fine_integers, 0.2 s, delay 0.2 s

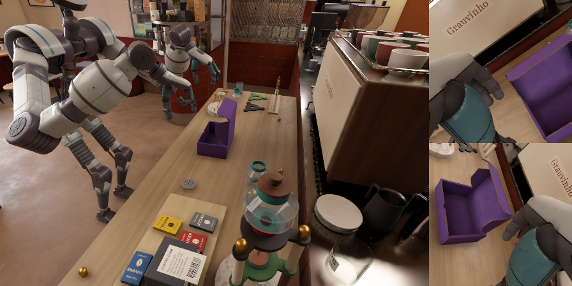R 779 -245 299, 17 -13 -98, 63 78 0, 58, tips 21 4 153, 22 112 154, 9 54 93. L 759 112 303, 9 2 -100, -100 3 -9, 68, tips 22 -14 153, 30 -102 154, 6 -102 155. Base. Camera 1117 -973 693, -22 79 -57, 96 28 1
77856,-24487,29852,9784,27727,-979,5835,2126,436,15299,2172,11197,15446,851,5426,9292,75893,11196,30290,-21397,21937,-814,6832,2174,-1358,15333,2964,-10234,15430,563,-10226,15467,0,0,0

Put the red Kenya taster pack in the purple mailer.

77862,-24519,29839,9783,27731,-968,5844,2129,409,15296,2175,11218,15445,853,5431,9342,75901,11167,30284,-21395,21932,-801,6860,2175,-1352,15332,2959,-10225,15429,621,-10211,15424,1758,-4871,222
